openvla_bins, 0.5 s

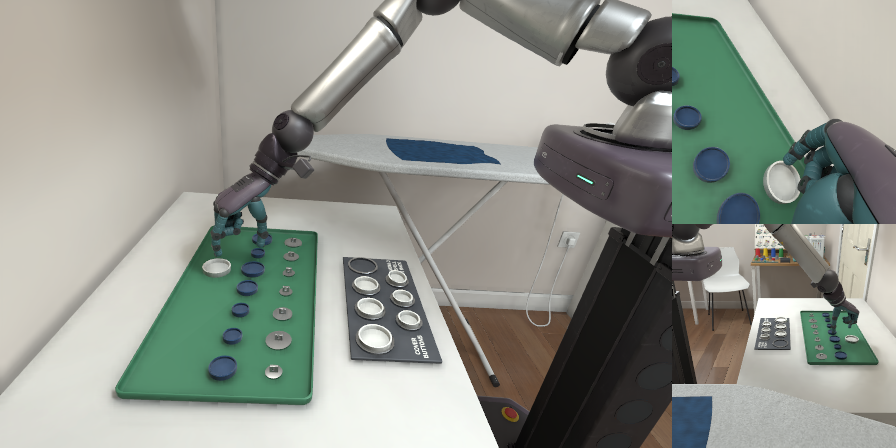R -183 41 723, -7 90 43, -85 17 -50, 45, tips 15 6 124, 15 88 126, 6 43 74, -10 40 66, -21 39 59. Camera 433, 8 -89 -44

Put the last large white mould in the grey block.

107 135 132 128 128 129 120 128 128 128 128 128 128 128 128 128 128 128 128 128 128 128
